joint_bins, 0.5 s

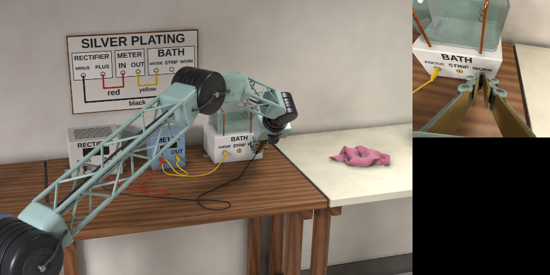R joints 24 65 51 -127 -47 -85, 1199 -305 67, 62 36 -70, 50 -87 0, 10. Torso joints 23. Base. Camera -990 -698 948, 90 25 -35, 26 -96 0

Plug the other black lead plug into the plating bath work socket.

128 129 127 127 128 129 0 128 128 128 128
